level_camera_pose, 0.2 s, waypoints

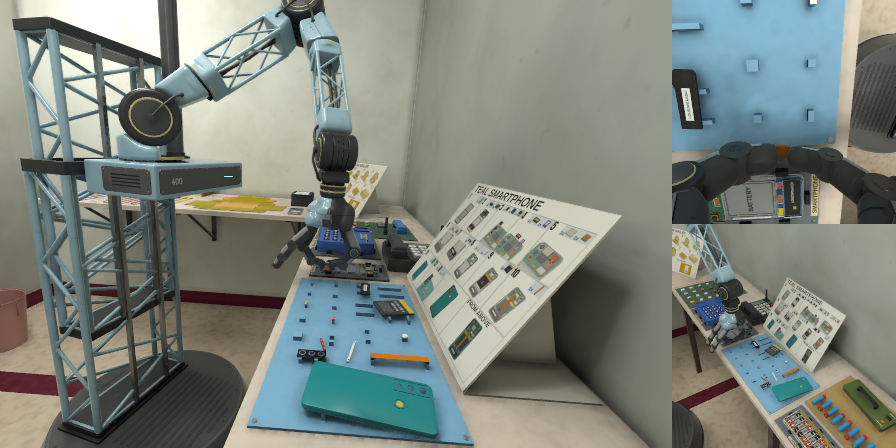R -6 276 723, -2 100 0, -99 -2 13, 7, tips 0 -17 158, 30 116 164, 0 13 160, -30 116 164. Camera 314, 1 22 97, 100 -6 0
R498569431498600500401498513007t500500500i500500500m500500500r500500500

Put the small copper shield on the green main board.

R510569437498600500400498509004t500501499m500499499
